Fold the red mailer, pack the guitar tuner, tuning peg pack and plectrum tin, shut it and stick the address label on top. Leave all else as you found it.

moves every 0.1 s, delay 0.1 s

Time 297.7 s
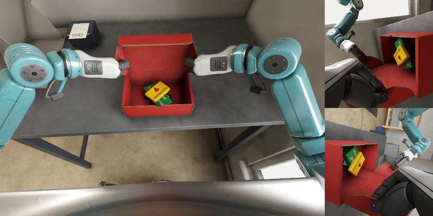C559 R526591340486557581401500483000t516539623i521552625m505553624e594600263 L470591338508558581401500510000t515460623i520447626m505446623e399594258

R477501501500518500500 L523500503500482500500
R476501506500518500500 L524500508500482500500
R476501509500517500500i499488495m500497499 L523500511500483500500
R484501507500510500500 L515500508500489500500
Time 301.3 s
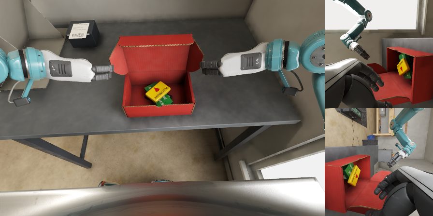C559 R542584330473572564404485476037t515521624i521573625m504573625e610591259 L456584327522570567403514518036t515479625i522427625m504427625e382581250

R521480504482507506500 L481482501484494493500i500498500m500498500
R518482506483507506500t500497500i500503500m500503500 L481483503485494493500t500503500i500497500m500497500
R515485507483507506500 L484485504484493493500i500499500
R514487508482506506500t500497500i500503500m500503500 L486486505484493493500t500504500i500497500m500497500
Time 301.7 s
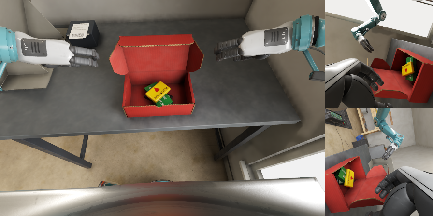C559 R549577331471583547404472491043t515518624i521576625m504576625e613585264 L448578327524582552404526504042t515481625i522425625m504424625e380576253

R512488510482506506500 L488487506484494493500t500502500i500498500
R507491512483507506500t500496500i500503500m500503500 L489489508485494493500t500504500i500496500m500497500
R502494514483507505500t500497500 L492492510485493493500t500502500i500498500
R498498517482507505500t500496500i500503500m500503500 L497496513484493493500t500504500i500497500m500497500
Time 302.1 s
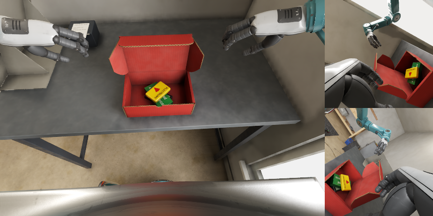C559 R553573335467590527407464509050t515514624i521579625m504579625e612580271 L444573330529589534407535488048t515485625i522421625m504421626e380573258

R496501519482507506500 L501499516484494493500t500502500
R493503521483507506500t500497500i500504500m500504500 L504501518485494493500t500503500i499497500m500497500
R490504522483507506500i500502500m500502500 L504502518485493493500
R487506523483507506500t501496500i500504500m500504500 L506503520485493493500t501504500i500497500m500497500
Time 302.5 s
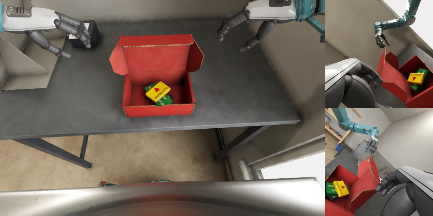C559 R550574343461592506412460528056t514511624i521583625m504583625e607578279 L445573336536592516413540470054t515488625i521419625m504418626e384572266

R486508524483507506500t501498500i500502500m500502500 L509506521484494493500t501502500i500498500
R486509524483507506500t500496500i500504500m500504500 L512507523484494493500t500504500i500497500m500497500
R484510523483507506500t500498500i500502500m500502500 L512508523485493493500t500502500
R478513520485506505500t500497500i500503500m500503500 L512508523485493493500t500503500i500496500m500497500
